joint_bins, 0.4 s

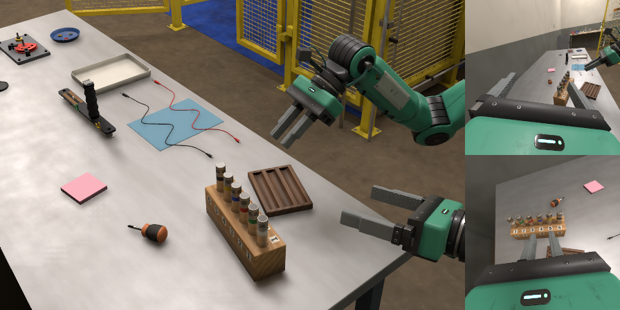R joints 39 11 -27 108 -145 84 2, 670 -39 200, 59 51 -63, 65 -76 -1, 26. L joints 15 -1 24 143 45 -83 140, 524 270 309, 92 -39 -7, -39 -86 -32, 110. Torso joints 666. Camera 595 925 874, 14 -79 -60, -99 -16 -2

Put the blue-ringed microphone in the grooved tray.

133 115 114 108 106 131 142 60 128 128 128 128 128 128 128 255 128
